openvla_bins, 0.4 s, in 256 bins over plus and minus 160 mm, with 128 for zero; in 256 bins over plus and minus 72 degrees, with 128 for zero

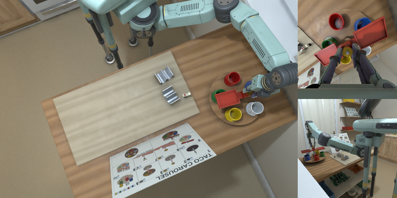R 432 -33 941, -1 17 99, 97 22 -3, 28. Base. Camera 1120, 0 -17 -99

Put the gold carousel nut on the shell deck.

128 128 129 128 139 191 39 128 128 128
